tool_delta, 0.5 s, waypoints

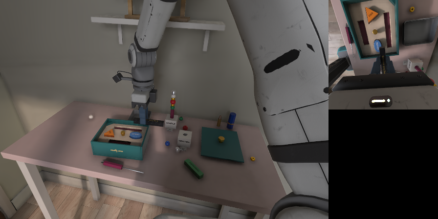R -59 356 545, 1 100 0, 16 0 99, 15. Base. Camera 468, 2 50 87, 100 -4 0

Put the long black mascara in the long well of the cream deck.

R589522512500501496498 B500500500
